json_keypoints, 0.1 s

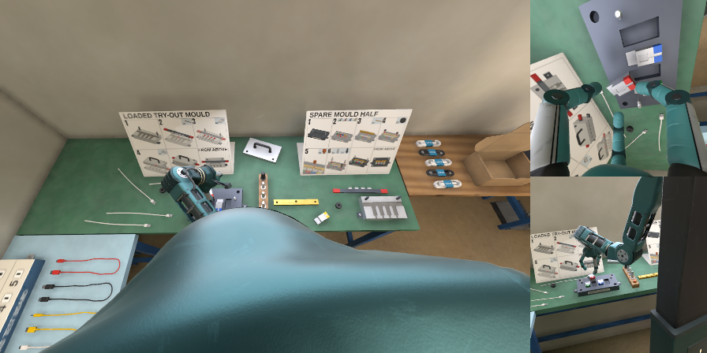R 481 126 102, 15 7 -99, -51 86 -2, 58, tips 0 -37 152, 33 19 153, -32 18 153. Base. Camera 92 -15 860, 45 -11 -89, -24 -97 0
{"arm": {"points": [463.3, 117.8, 220.2, 500.9, 92.5, 102.5, 461.3, 159.6, 101.2], "thumb": [0.0, -37.3, 152.4], "index": [32.6, 18.8, 152.8], "middle": [-31.9, 18.4, 152.7]}, "base": [0.0, 0.0, 0.000]}

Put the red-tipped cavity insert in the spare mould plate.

{"arm": {"points": [462.2, 111.8, 225.6, 505.5, 98.3, 107.9, 455.1, 158.1, 108.4], "thumb": [0.0, -37.2, 152.3], "index": [32.1, 18.6, 152.8], "middle": [-31.8, 18.8, 152.7]}, "base": [-0.1, 0.0, 0.000]}
